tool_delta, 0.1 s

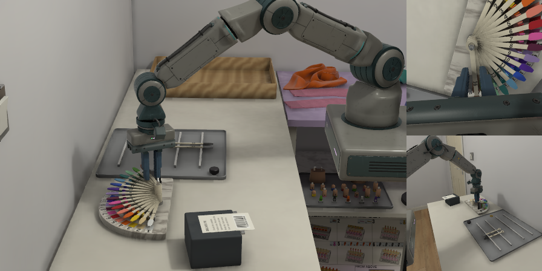R -126 726 1543, 0 100 1, -92 0 -40, 17. Base. Camera 806, 0 37 93, 100 0 0

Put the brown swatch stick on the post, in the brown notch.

R500500495 B500500500
